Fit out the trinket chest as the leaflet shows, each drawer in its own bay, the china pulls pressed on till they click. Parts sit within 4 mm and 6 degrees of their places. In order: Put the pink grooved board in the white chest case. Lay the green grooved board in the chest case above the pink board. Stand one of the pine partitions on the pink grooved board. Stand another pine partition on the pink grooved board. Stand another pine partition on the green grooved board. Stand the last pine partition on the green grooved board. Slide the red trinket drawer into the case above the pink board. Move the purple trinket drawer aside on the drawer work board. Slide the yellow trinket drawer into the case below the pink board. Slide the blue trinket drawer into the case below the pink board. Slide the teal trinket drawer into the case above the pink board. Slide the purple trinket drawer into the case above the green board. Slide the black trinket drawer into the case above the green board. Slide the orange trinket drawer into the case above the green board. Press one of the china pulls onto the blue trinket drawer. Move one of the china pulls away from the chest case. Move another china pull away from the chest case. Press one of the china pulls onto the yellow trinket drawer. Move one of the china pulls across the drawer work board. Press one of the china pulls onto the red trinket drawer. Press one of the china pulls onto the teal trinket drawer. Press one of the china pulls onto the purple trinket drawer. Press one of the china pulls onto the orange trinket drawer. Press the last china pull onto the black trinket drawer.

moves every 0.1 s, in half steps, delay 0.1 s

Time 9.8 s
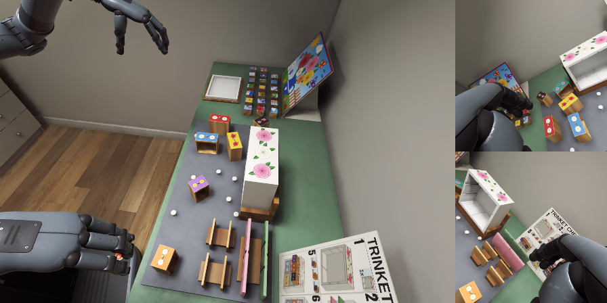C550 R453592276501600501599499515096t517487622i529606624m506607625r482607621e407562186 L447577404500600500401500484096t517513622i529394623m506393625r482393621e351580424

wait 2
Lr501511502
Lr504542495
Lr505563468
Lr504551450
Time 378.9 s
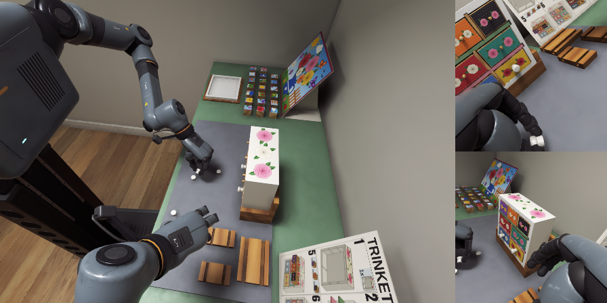C550 R484623298483591539590498544074t517501624i528592625m506592625r487540566e408539223 L482665367500600498409501540003t517469624i524443625m506455564r486457557e422598458

L502498541550502467500
L505502539550502467500m500500499
L510504539549504470500
L515508540549504470500e515514479
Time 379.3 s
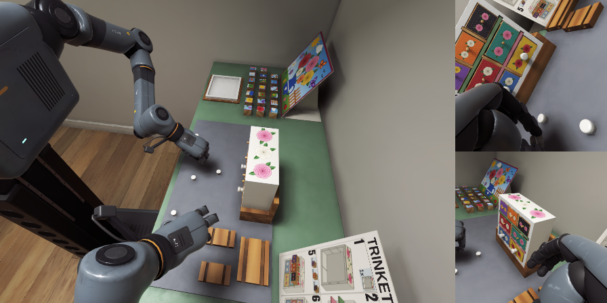C550 R484623298483591539590498544074t517501624i528592625m506592625r487540566e408539223 L484664377524591534410508544003t517469624i524444625m506455563r486457557e423602455

L520512540549502470500t503487496i499513495e519514477
L524518539547502469500t503489497i499511496
L528522537543502471500t503490497i499510496
L527528528536502478500t503493498i499508497m500500501
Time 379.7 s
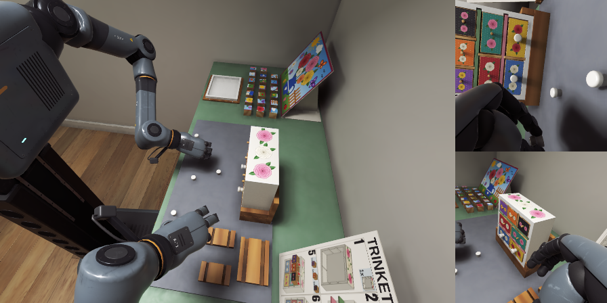C550 R484623298483591539590498544074t517501624i528592625m506592625r487540566e408539223 L489666387544565562414512549004t517469624i524443625m506455563r486457556e426605450

L522534520527502483500r500500501
L512536512515500491500t503492498m500500502
L503532505505500497500r500500502
L501518502
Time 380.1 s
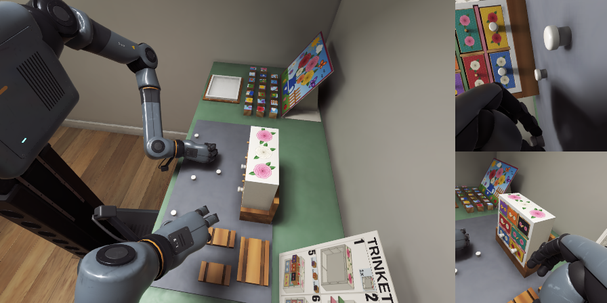C550 R484623298483591539590498544074t517501624i528592625m506592625r487540566e408539223 L494673391551549571415512552004t518470624i524443625m506455565r486457557e427609445

L500506500
hold
hold
L501502502500500504500
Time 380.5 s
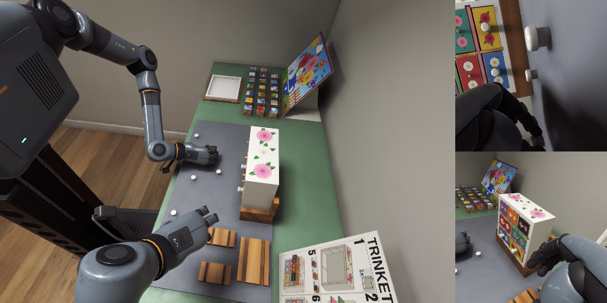C550 R484623298483591539590498544074t517501624i528592625m506592625r487540566e408539223 L494674391551549571415513552004t518470624i524443625m506455565r487457559e427609445

L503504501502500511500
L503506501503500512500
L503508501502500511500e509494499
L503508501501500506500
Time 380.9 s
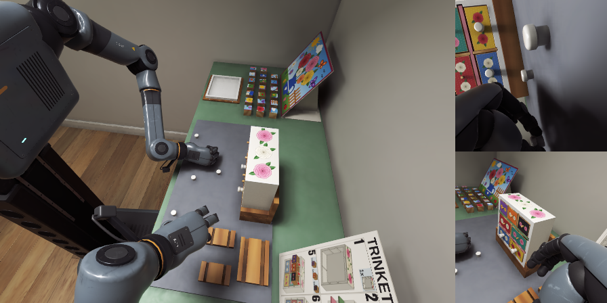C550 R484623298483591539590498544074t517501624i528592625m506592625r487540566e408539223 L494676391547551572415505552004t518470624i524443625m506455565r487457559e428609445

hold
L500502500
Lt501490498i499509497
Li499508497
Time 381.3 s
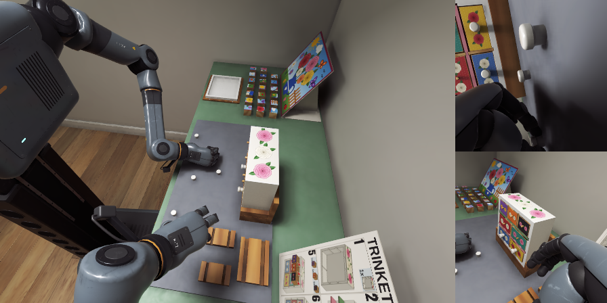C550 R484623298483591539590498544074t517501624i528592625m506592625r487540566e408539223 L494676391547551572415504552004t518470624i524444625m506455565r487457559e428609445

Li499510496r500500499
Lt502492498i499508497
Lt501497499i500503499
Lt500501500i500499500r500500501
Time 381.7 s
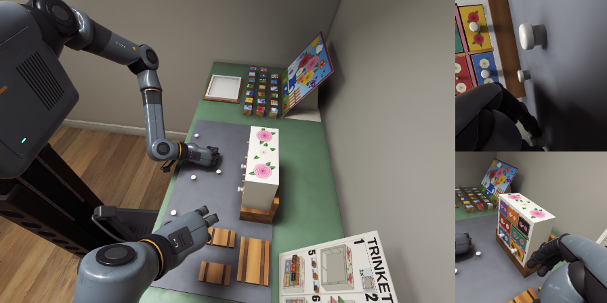C550 R484623298483591539590498544074t517501624i528592625m506592625r487540566e408539223 L494676391547551572415504552005t517471624i524444625m506455565r486457558e428609445

Lt500501500i500498500r500500501
Lt500501500i500497500
Lt501502500i500497500
Lt501505499i501491500m500500502r500501501
